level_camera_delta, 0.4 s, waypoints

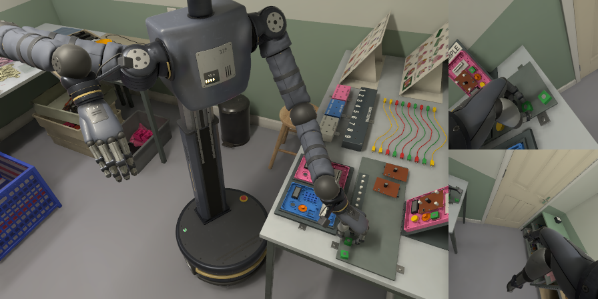R -267 475 504, 0 100 0, 51 0 -86, 96, tips 15 -12 123, 21 106 124, 4 106 125, -13 107 122, -28 104 102. L 333 914 525, 0 100 0, -90 0 44, 9, tips 15 -29 124, 16 -63 125, 7 -43 72, -10 -40 64, -22 -39 57. Base. Camera 1740, -5 68 73, 100 7 0

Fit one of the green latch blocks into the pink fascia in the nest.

R500500500 L499471510501500501491t500493499i501505499m500500496r500500497l500499497 B500500500
